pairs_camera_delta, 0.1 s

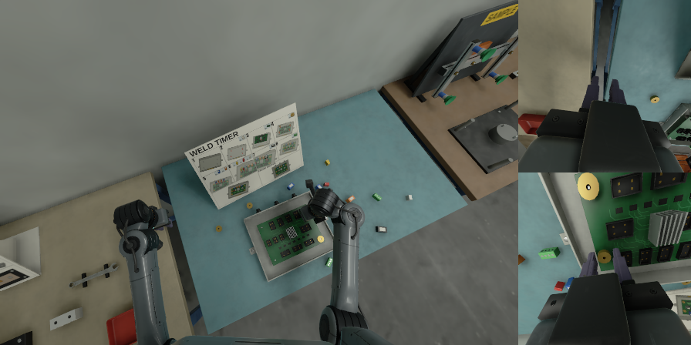R 194 165 816, 0 36 93, -92 37 -14, 31. L -344 192 760, 0 36 93, 94 -32 12, 22. Base. Camera 1714, 0 -36 -93

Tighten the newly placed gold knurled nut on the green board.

R: position x=+0 y=-1 z=+0 rotation rx=+0.0 ry=-1.8 rz=-4.6 | L: position x=+0 y=+0 z=+0 | base forward=+0 left=+0 turn_left=+0.0
